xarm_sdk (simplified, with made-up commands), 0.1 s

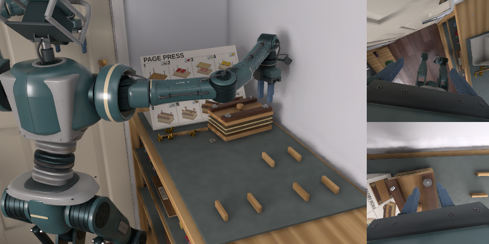R 426 -631 145, 0 0 -100, -71 -71 0, 42. L 389 150 310, 0 0 -100, 0 -100 0, 110. Base. Camera -982 -743 708, 86 27 -43, 28 -96 -4
right.set_servo_cartesian([425.7, -631.1, 144.8, 179.9, -0.2, -45.2])
right.set_gripper_position(322)
left.set_servo_cartesian([388.7, 150.3, 309.9, 180.0, 0.0, 0.0])
left.set_gripper_position(850)
base.move(0.0, 0.0, 0.0)

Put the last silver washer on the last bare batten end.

right.set_servo_cartesian([415.7, -618.8, 158.0, 179.9, -0.2, -33.2])
left.set_servo_cartesian([388.6, 150.1, 309.9, 180.0, -0.1, 0.0])
base.move(-0.2, -0.1, 0.0)
